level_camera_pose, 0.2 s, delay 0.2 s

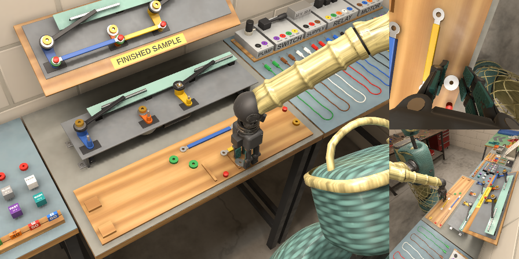R 192 1088 858, 8 100 5, 55 0 -84, 36. Camera 1120, 2 75 66, 100 -3 0
R548772464508600505555500416036

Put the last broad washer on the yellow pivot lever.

R548771464508600505555500416030
